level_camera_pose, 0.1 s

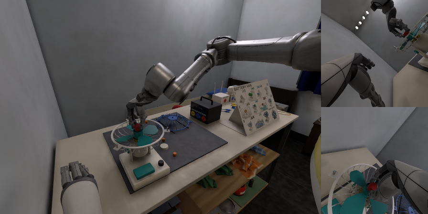R -97 304 520, 0 100 -1, -78 1 63, 19, tips 15 31 134, 26 66 135, 7 67 135, -11 47 60. L -215 350 262, -60 59 55, 24 78 -58, 104, tips 9 10 133, 25 -112 135, 7 -113 135, -11 -113 131. Base. Camera 507, 0 39 92, 100 1 0
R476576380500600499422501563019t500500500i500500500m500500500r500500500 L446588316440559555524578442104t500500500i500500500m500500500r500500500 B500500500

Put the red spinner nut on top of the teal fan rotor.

R476576380500600500460500592004t500509498i499494498m500496499r500499500
